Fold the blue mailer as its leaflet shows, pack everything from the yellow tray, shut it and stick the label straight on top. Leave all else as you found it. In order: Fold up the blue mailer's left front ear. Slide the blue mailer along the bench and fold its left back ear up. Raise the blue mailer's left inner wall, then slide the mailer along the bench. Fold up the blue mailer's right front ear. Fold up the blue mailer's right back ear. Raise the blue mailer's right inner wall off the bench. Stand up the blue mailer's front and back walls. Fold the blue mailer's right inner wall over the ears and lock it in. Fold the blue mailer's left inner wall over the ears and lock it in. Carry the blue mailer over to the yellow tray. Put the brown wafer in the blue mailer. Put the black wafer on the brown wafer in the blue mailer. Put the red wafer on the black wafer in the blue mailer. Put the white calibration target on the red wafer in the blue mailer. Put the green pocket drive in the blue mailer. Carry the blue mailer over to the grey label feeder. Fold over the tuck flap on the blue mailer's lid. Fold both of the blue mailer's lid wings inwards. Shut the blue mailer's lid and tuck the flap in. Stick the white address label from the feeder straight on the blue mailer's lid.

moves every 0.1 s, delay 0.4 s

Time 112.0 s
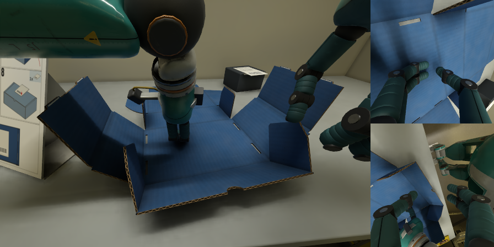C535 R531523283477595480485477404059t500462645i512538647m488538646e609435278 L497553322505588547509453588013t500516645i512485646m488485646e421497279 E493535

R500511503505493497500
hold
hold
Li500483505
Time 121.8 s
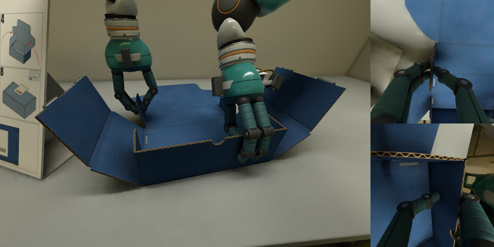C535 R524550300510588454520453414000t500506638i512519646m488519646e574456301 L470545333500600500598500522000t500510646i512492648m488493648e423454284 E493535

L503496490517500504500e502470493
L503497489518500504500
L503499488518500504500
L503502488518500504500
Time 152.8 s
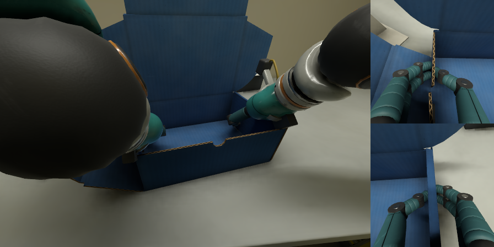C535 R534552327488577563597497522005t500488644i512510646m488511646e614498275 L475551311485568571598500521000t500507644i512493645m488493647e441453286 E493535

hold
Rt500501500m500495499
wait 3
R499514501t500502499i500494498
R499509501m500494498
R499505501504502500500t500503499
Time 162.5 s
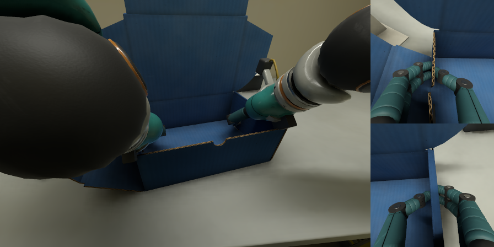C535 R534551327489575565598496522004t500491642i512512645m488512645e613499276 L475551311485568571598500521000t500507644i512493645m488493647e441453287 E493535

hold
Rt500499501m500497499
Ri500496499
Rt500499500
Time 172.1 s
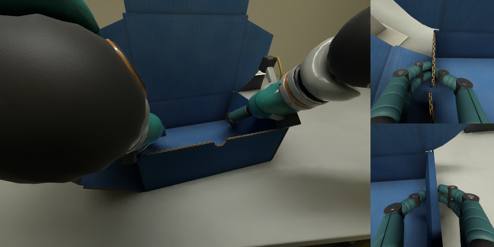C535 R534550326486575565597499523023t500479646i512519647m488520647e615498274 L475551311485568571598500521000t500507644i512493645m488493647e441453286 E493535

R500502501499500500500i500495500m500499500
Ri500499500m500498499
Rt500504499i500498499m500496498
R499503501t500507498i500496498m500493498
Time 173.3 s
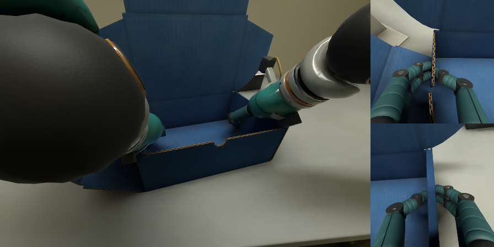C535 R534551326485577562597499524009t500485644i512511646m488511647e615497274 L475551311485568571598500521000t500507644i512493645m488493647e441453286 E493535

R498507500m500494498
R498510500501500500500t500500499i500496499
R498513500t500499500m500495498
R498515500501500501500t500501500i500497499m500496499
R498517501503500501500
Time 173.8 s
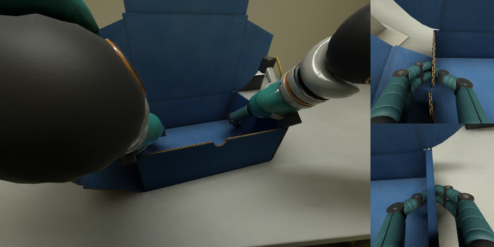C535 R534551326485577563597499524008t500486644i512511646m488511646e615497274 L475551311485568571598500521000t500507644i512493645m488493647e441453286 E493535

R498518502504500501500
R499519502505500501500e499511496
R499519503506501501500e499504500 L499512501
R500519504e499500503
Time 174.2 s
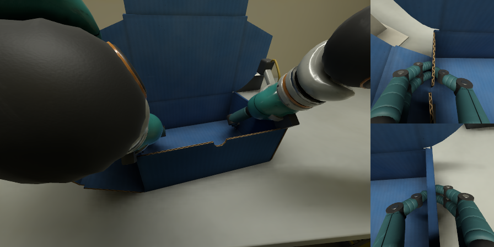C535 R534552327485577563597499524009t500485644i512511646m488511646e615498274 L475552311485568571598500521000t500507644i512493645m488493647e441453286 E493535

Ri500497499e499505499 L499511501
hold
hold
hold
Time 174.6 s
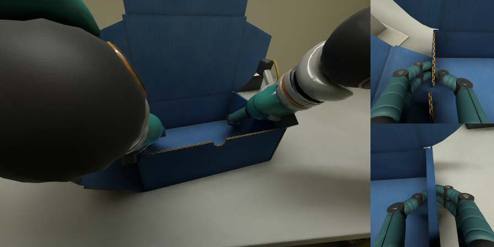C535 R534552327485577563597499524008t500486644i512511646m488511647e614496276 L475552311484568571598500522000t500507644i512493645m488493647e441453287 E493535

L499510502
hold
hold
R502518503t500504498i500495498m500493497
R502518503507501501500t500507497i500492497m500491496 L500511502
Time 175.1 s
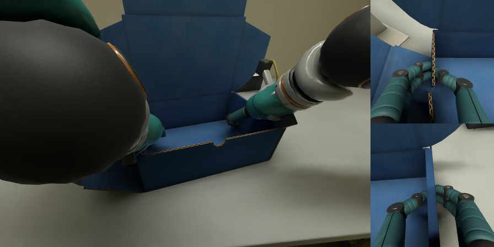C535 R533552327485577562597499524008t500486644i512511646m488511647e614493277 L475552311484568571598500522000t500507644i512493645m488493647e441453287 E493535

R502517503
Rt500508497i500492497m500490496
hold
Rm500491497
R502517503
hold
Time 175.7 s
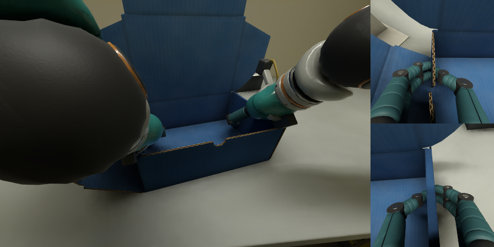C535 R534552327485576563597499524007t500486644i512510646m488510646e614493277 L475552311484568571598500522000t500507644i512493645m488493647e441453287 E493535

hold
L500504502
L499507501
L500507502
L500505502
L500505502
hold
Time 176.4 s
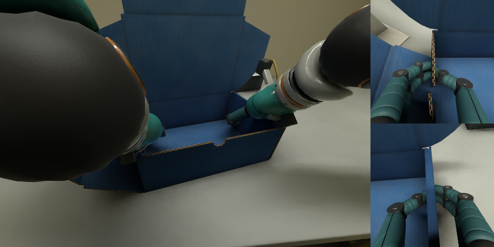C535 R534552327485576563597499524006t500486644i512510646m488510646e614493277 L475551311484569571598500522000t500507644i512493645m488493647e441453286 E493535

hold
Rt500513494i500488495m500487494
Rt500516492i500486494m500484493
R502516502t500517492i500485494
R502514502m500484493
R502512502
R502511502
R502509502
R502507502506501501500
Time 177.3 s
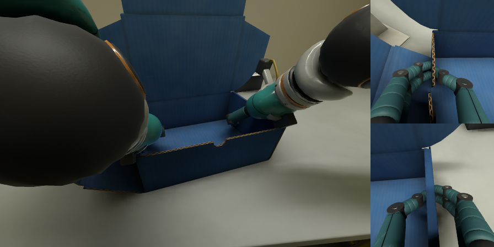C535 R534552327485576563597499524005t500486644i512509646m488509646e614493277 L475551310484568571598500522000t500507644i512493645m488493647e441453286 E493535

R502506502
R501505502
hold
hold
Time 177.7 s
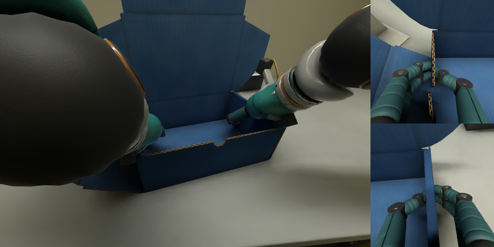C535 R534552327486576564597498523004t500487644i512508646m488508646e614493277 L475551310484568571598500522000t500507644i512493645m488493647e441453286 E493535

B499498500
B494492500
L501505501 B488483499
B483476499
R506505500 B481472499
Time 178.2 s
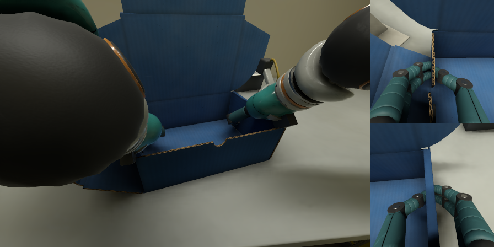C535 R534551327486576564597498523004t500487644i512508646m488508646e614493277 L475551310484568571598500522000t500507644i512493645m488493647e441453286 E493535

B481472499
B484476499
B488483500
B494492500
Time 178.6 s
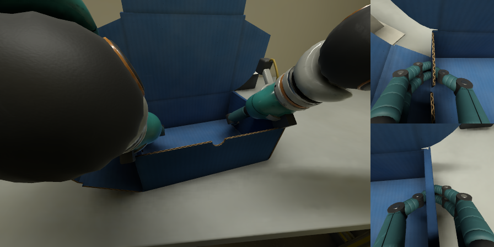C535 R534551327487576564597498523004t500487644i512508646m488508646e614494277 L475551311484568571598500522000t500507644i512493645m488493647e441453286 E493535

Lm500520490
hold
hold
hold
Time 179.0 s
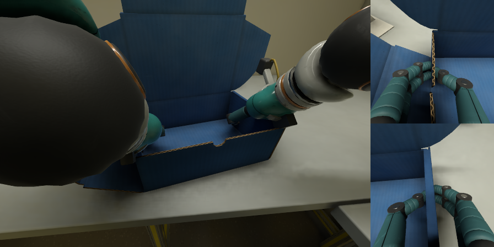C535 R534551327486575564597498523004t500487644i512508646m488508646e613493277 L475551311484568572598500522000t500507644i512493645m488493647e440453286 E492535

hold
R508501505500501500500 L508500506500501500500
R516501509 L515500512
R520501511503502501500 L519501514500502500500
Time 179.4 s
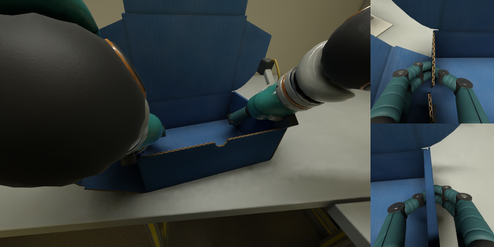C535 R534552327487576564597498523004t500487644i512508646m488508646e614493277 L475551310484568571598500521000t500507644i512493645m488493647e441453286 E493535

R520502510503502500500 L520503513
R520502510502502500500 L519503513501502501500
R518502510 L517503512500502500500e513503500
R511503507 L511503508500501500500
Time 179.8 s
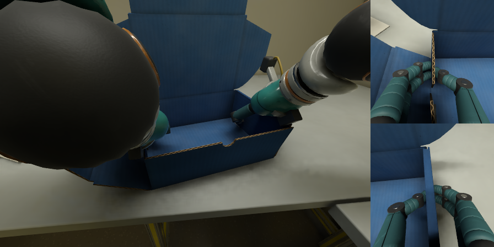C535 R538551329488577562598498522004t500487644i512508646m488508646e616491276 L478550312485569571598500521000t500507644i512493646m488493647e442453286 E493535

R504502503502501500500
hold
hold
hold
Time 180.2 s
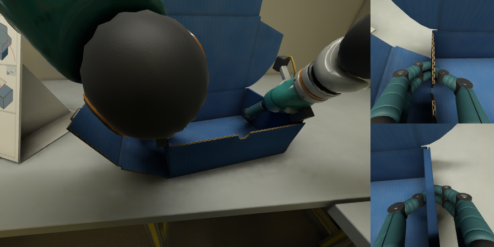C535 R546551333489577563598498520004t500487644i512508646m488508646e620487272 L486551318487568572598500518000t500507644i512492646m488493647e447453286 E493535

R501503501502500498500i500488494m500486493
R500503501503500497500
Rt500514493i500489495m500487494
R501505501502501499500
R501508501
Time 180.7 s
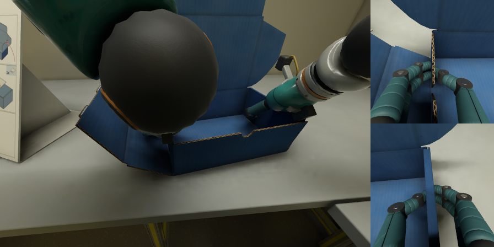C535 R547551333490577563598497519004t500487644i512508646m488508646e621487272 L487551319487568572598500518000t500507644i512492646m488493647e448453286 E493535

R501511500
R501514500
R501516500
R501517500
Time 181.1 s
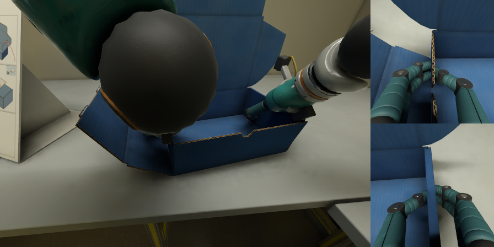C535 R547551333491576564598495520004t500487644i512508646m488508646e620488273 L487551319487568572598500518000t500507644i512492646m488493647e448453286 E493535

R501518499
R501519499
hold
hold
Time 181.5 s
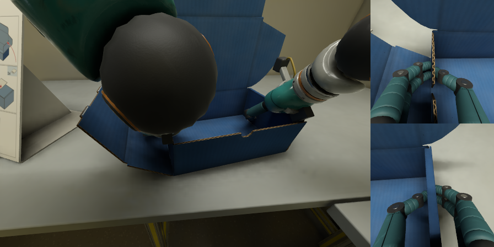C535 R547552334492576564598494520003t500487644i512508646m488508646e620488273 L487551319487568572598500518000t500507644i512492646m488493647e448454286 E493535

hold
hold
R501514500t500515493i500487494m500486493 L500497501499497500500t500489495i500509496m500510495
R501510500m500485493 L501492502497494500500t500501500i500501500m500501500
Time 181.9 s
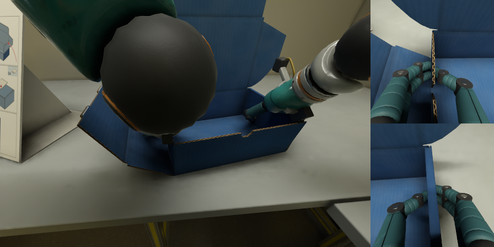C535 R547552334492577564598494520003t500487643i512508646m488508646e620488273 L487551319487568572598500518000t500507644i512492646m488493647e448454286 E493535

R501509500t500516493 L501491502494495499500t500501500i500498500m500499500
R501509500i500487494 L500491502492498498500t500502500i500497500m500498500
L499492502491500498500t500503499i500496499m500497499
L500491501489500498500t500508500i500492500m500490499
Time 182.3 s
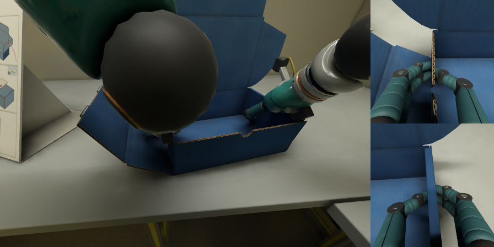C535 R547552334492577563598494520003t500487643i512508646m488508646e620488273 L487551319486569571598500519000t500507644i512492646m488493647e448453286 E493535

L500483499486501496500t500517501i500484501m500483500
L500472498484502492500t500523501i500477501m500479500
L500461496484504488500t500527501i500474501m500476500e461468485
L498452494485505485500t500528500i500472500m500472499e453468479
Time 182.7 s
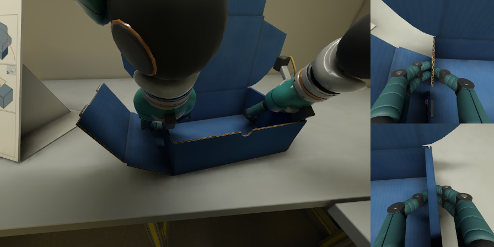C535 R547552333492577564598494519003t500487644i512508645m488508646e620488273 L487547319485577562597500523003t500511644i512490646m488490647e444448285 E493535

R501509500502500500500 L490451486491506484500t500518500i500481500e443473473
L478456479498506483500e436481466
L465469477501505484500m500496500e428493459
L456478479501505484500e425502449
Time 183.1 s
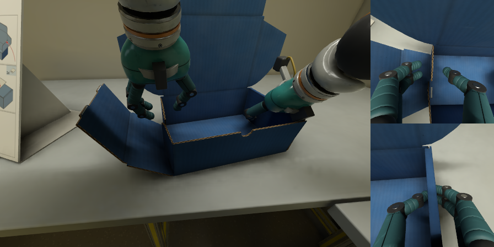C535 R547552333492577564598494519003t500487644i512508645m488508646e620488273 L487535317496590544598494521049t500534646i512467647m488469647e431437281 E493535

L447492482500505484500e426514441
L443504486501505484500e435522437
L448517489501505485500
L459524492500505486500
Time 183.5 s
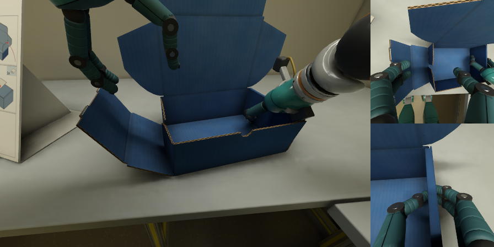C535 R547552333492577564598494520003t500487644i512508645m488508646e620488273 L479516309522590538595471513086t500552646i512449647m488449646e403429266 E493535

L474533497501505487500e478531476
L490543500502504488500e488535497
L500545502501504490500e494536508
L501531502501503493500e497526507
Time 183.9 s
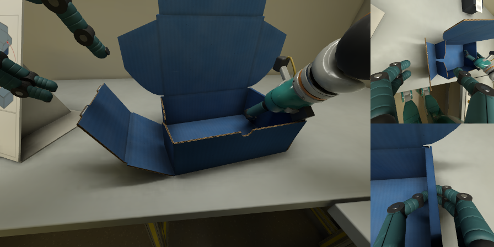C535 R547552333492577564598494520003t500487644i512508645m488508646e620488273 L457516302546581537586449505086t500552646i512449647m488449647e376437241 E493535

Le499510502
hold
L501500501
hold
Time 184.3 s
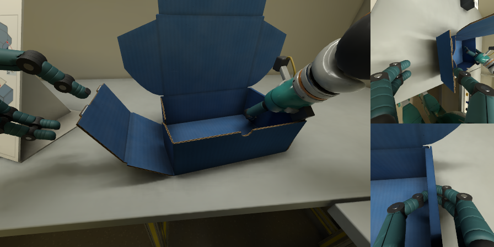C535 R547552333492577564598494520003t500487644i512508645m488508646e620488273 L451532301562570535575434500086t500552646i512449647m488449647e369452236 E493535

L500502501499500501500
L498509500498498505500
L495517500497497510500e512485518
L494521501496497512500e512491519
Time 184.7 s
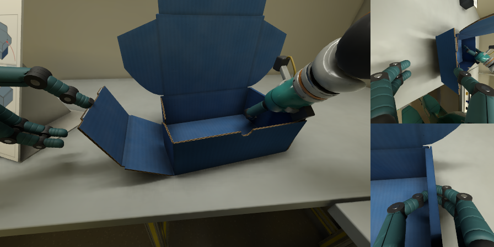C535 R547551333492577564598494520003t500487644i512508645m488508646e620488273 L451535301564568535573432498087t500553646i512449647m488449647e368454237 E493535

L492523501496496513500e508501516
L501518504497496511500
L517508508
L523504508500500499500t500497500
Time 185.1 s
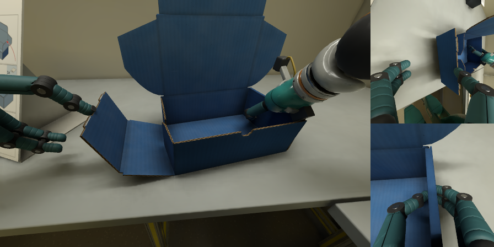C535 R547552333492576564598494519003t500487644i512508645m488508646e620488273 L450538300559573535578437501087t500553646i512449647m488449647e371451240 E493535

L519503506501502493500
L514501504503503489500t500493501
L512499504503504488500t500494501e505497507
L514497504503504488500e510491512
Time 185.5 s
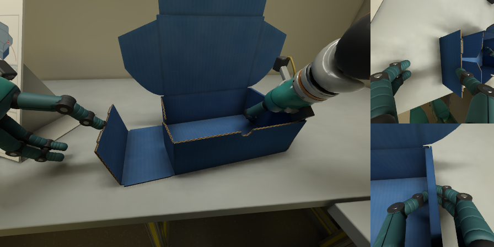C535 R547552334492576564598493519003t500487644i512508645m488508646e620488273 L451544301548581534584447507092t500558645i512449647m488449647e374453247 E493535

L516496505504503488500t500498500e510495513
L525498506503503487500e508510514
L537501509503504486500e509526517
L543500511504505486500t500501500e511531519
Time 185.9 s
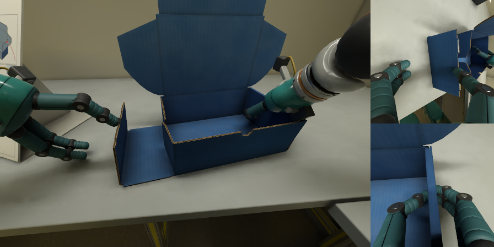C535 R547552333492577564598494519003t500487644i512508645m488508646e620488273 L458544303562571534575434502086t500552645i512449647m488449647e375455250 E493535

L542498511504504486500e514528520
L536496509503503487500e514523517
L529494509503503488500t500501501
L521497507503502492500
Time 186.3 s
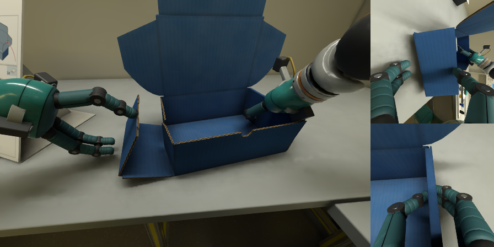C535 R547552333492577564598494520003t500487644i512508645m488508646e620488273 L470543305576555534560420494084t500550645i512449647m488449647e380459256 E493535

L516500506501501496500
L510500505
hold
Lt500500499i500502500
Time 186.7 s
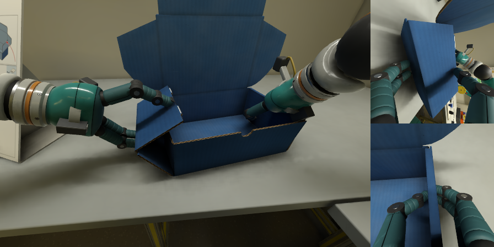C535 R547552333492577564598494520003t500487644i512508645m488508646e620488273 L486540309587537532543411487086t500552645i512448647m488449647e386468264 E493535

L503501501
hold
Lt500499500m500502500
L504501502500499502500t500495500i500506500m500506500
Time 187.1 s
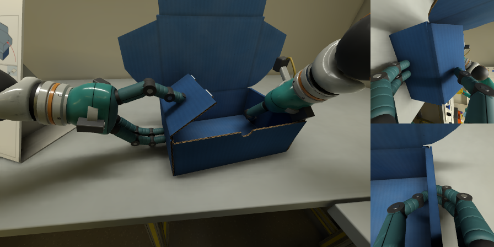C535 R547552333492577564598494519003t500487644i512508645m488508646e620488273 L490540311588534531540409486088t500553646i512447647m488448646e388471266 E493535

L505501503500499505500i500505500
L504501505500498507500t500501500i500506500m500506500e498505498
L504501505500497507500t500502500i500506500m500506500e498506498
L507501500499499506500i500506500m500506500e503498503
L509500497498501506500i500506500m500506500
L508501499499499508500
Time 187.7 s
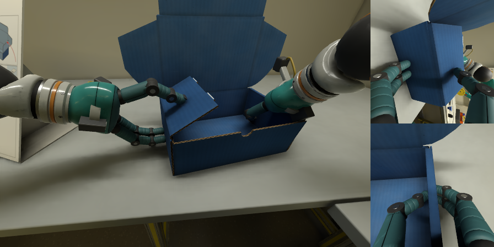C535 R547552333492577564598493519003t500487644i512508646m488508646e620488273 L490540311586538532544411487084t500551645i512449646m488449646e387472265 E493535

L507502502499497511500m500506501
L507503504498496515500t500493501i500504501m500505501
L507503505498495517500t500491501i500504501m500505501
L506504506498495518500i500504500
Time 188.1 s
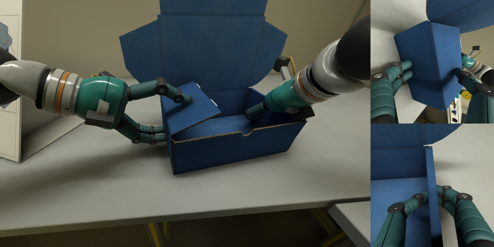C535 R547552333493577564598493519003t500487644i512508646m488508646e620488273 L492541311581548534554416489084t500553645i512452646m488452646e390468267 E493535

L504505506498494518500t500496500i500505500m500505500
L503504507499494518500t500499500
L502504506499494517500t500497500i500506500m500506500
L502505506499494517500t500496500m500506500
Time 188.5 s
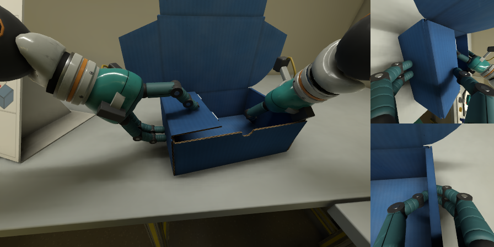C535 R547552333493576564598493519003t500487644i512508646m488508646e620488273 L493542312567564537570429495078t500549646i512453647m488454646e412444278 E493535

L500505505499493517500t500495499i500505500
L500504505499493517500t500494499i500505500m500505500e557489484
L500504505498494515500t500494500i500505500m500505500e541495487
L499504504498495513500t500494500i500505500m500506500e534500489
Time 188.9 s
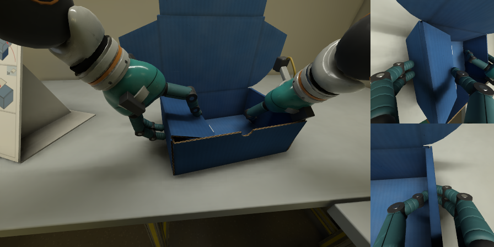C535 R547552333493576564598493519003t500487644i512508646m488508646e620488273 L494544314546579540586449502071t500546646i512457646m488457646e441429278 E493535

L499504503499495512500t500495500i500505500m500506500e531501489
L500502503500496511500t500494500i500505500m500505500e526502490
L501504503499496510500t500494499i500505499m500505499e523505492
L500504504499496509500t500493499i500506499m500506499e520505493
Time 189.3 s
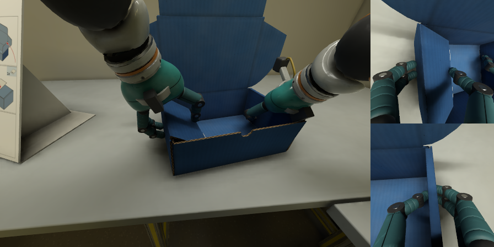C535 R547552333492576564598493519003t500487644i512508646m488508646e619488273 L493546316522588542595470512061t500541645i512462646m488462646e464424273 E493535

L499503504500496509500t500493499i500507499m500508499e521506492
L498503503500496509500t500493499i500508499m500508499e516507495
L498502503500497506500t500493499i500508499m500509499
L497502503500498504500t500492499i500509499m500509499e498503503
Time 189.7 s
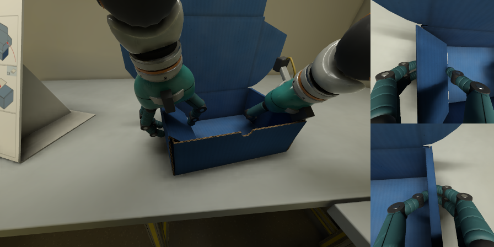C535 R547552333493576564598493519003t500487644i512508646m488508646e620488273 L492548317504591542597487518051t500535645i512467646m488467646e475425269 E493535

L496502502t500492499i500509499m500510499e494502505
L497502502501500501500t500491498i500509498m500510498e492502506
L497503501t500491498i500509498m500510498e492503506
L496503501t500490498i500509499m500510498e491501505
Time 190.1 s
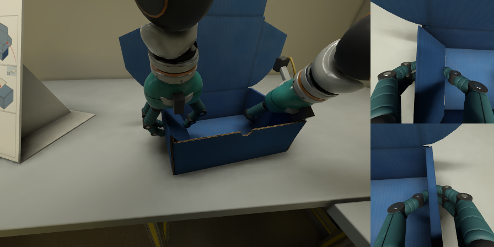C535 R547552334493576564598493519003t500487644i512508646m488508646e619488273 L491548318492591541597498524040t500529644i512472646m488472646e481427267 E493535

L495503501500501498500t500489497i500509498m500510498e489501506
L496504500501501496500t500487496i500508498m500509498e486501508
L496504500501501496500t500485495i500508498m500509498e481501510
L497504500500502496500t500484495e478502511
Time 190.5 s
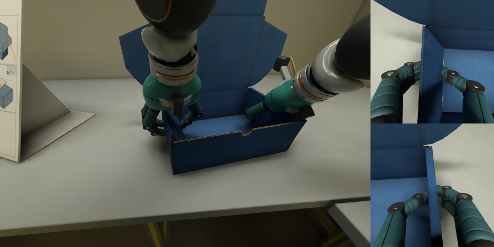C535 R547552333493577564598493519003t500488644i512508646m488508646e620488273 L490549318489590542597500524029t500525644i512478645m488478645e479428269 E493535

L498503500501502496500t500484495i500507499m500509498e477503511
L499503500501501496500t500483494i500508499m500509498
L499502501t500482493i500509498m500510497
Lt500481493i500510497m500511497
